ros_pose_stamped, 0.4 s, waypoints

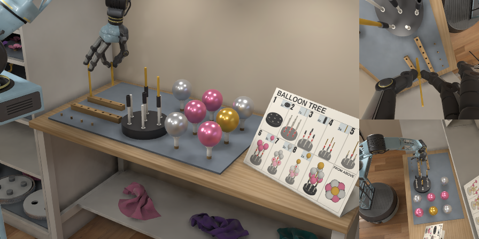R 689 181 262, -4 17 -98, -94 33 9, 3, tips 0 -15 175, 30 100 175, 0 12 177, -30 100 175. Camera -535 -1323 910, 67 61 -43, 68 -74 0
pose: {position: {x: 0.6885, y: 0.1807, z: 0.2624}, orientation: {x: -0.573, y: 0.815, z: 0.081, w: 0.034}}
gripper: {position: 0.0032}
thumb: {thumb_x: 0.0000, thumb_y: -0.0148, thumb_z: 0.1749}
index: {index_x: 0.0303, index_y: 0.0999, index_z: 0.1746}
middle: {middle_x: 0.0000, middle_y: 0.0117, middle_z: 0.1773}
ring: {ring_x: -0.0303, ring_y: 0.0999, ring_z: 0.1746}

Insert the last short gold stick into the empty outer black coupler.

pose: {position: {x: 0.6397, y: 0.0363, z: 0.3302}, orientation: {x: -0.573, y: 0.815, z: 0.082, w: 0.030}}
gripper: {position: 0.0000}
thumb: {thumb_x: 0.0000, thumb_y: 0.0048, thumb_z: 0.1658}
index: {index_x: 0.0303, index_y: 0.0996, index_z: 0.1748}
middle: {middle_x: 0.0000, middle_y: -0.0189, middle_z: 0.1611}
ring: {ring_x: -0.0303, ring_y: 0.0996, ring_z: 0.1748}
